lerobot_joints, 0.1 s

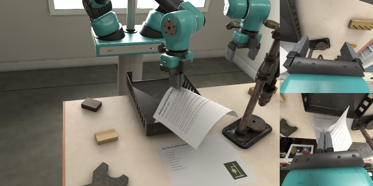R joints -19 59 58 -22 60 9, 815 -50 225, 18 5 -98, -32 95 -1, 2. L joints -3 37 91 -24 56 18, 674 293 226, 0 0 -100, 0 100 0, 94. Camera 1432 -367 660, -78 25 -58, 26 96 6
{"right_j1.pos": -18.9, "right_j2.pos": 59.4, "right_j3.pos": 58.3, "right_j4.pos": -22.4, "right_j5.pos": 59.9, "right_j6.pos": 9.1, "right_grip.pos": 2, "left_j1.pos": -3.5, "left_j2.pos": 37.3, "left_j3.pos": 90.6, "left_j4.pos": -24.4, "left_j5.pos": 55.9, "left_j6.pos": 17.9, "left_grip.pos": 100}

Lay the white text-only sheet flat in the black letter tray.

{"right_j1.pos": -18.9, "right_j2.pos": 56.2, "right_j3.pos": 64.8, "right_j4.pos": -21.5, "right_j5.pos": 57.3, "right_j6.pos": 0.8, "right_grip.pos": 5, "left_j1.pos": -3.5, "left_j2.pos": 37.3, "left_j3.pos": 90.7, "left_j4.pos": -24.4, "left_j5.pos": 55.8, "left_j6.pos": 18.0, "left_grip.pos": 100}
